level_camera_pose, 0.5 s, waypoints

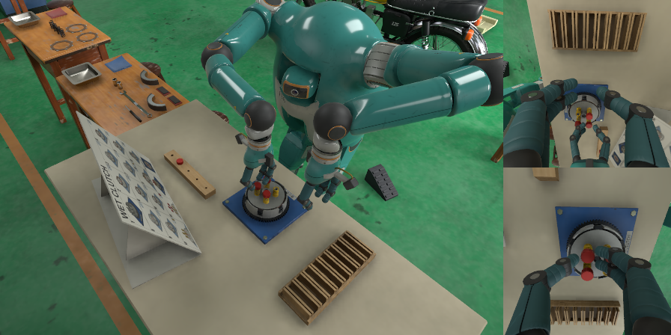R 25 733 643, -1 100 1, 70 0 72, 23, tips 0 -21 146, 12 20 146, -12 19 146. L 160 643 510, 1 100 0, -76 1 -65, 27, tips 0 23 145, 12 -22 146, -12 -22 146. Base. Camera 848, 1 72 69, 100 -1 0
R506683411499600501570500572023t500500500i500500500m500500500 L540661378501600500424501435027t500500500i500500500m500500500 B500500500

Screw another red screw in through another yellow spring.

R506684411499600500544500590023m500501501 L540661378501600500424501435028t500501500i500499500
